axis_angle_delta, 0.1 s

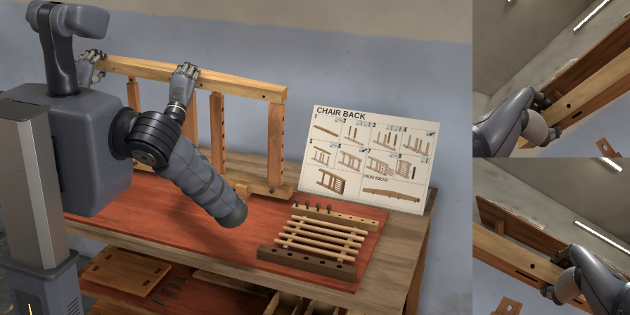R 560 -42 428, 99 17 1, 0 -6 100, 31, tips 15 20 125, 21 66 125, 4 67 125, -13 67 121, -27 67 109. L 554 261 435, 100 1 3, 3 5 -100, 31, tips 15 -23 124, 21 -69 125, 4 -69 125, -13 -69 122, -28 -68 109. Base. Camera -985 -917 1000, 82 38 -43, 41 -91 -1

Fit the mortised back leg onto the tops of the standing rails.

right position: -0.1 0.0 0.2; rotation: 0.99 -0.15 0.04 0.7; gripper: 1.6; thumb: 0.7 3.9 -1.4; index: -0.1 -1.3 -0.4; middle: 0.0 -0.5 -0.2; ring: 0.0 -0.4 -0.1; little: -0.1 -0.1 0.0
left position: -0.1 0.0 0.1; rotation: -0.84 -0.55 0.00 0.7; gripper: 1.6; thumb: 0.4 -4.2 -1.8; index: -0.1 2.3 -0.8; middle: 0.1 1.3 -0.4; ring: 0.0 0.6 -0.2; little: 0.0 0.3 0.0
base: 0.0 0.0 0.0
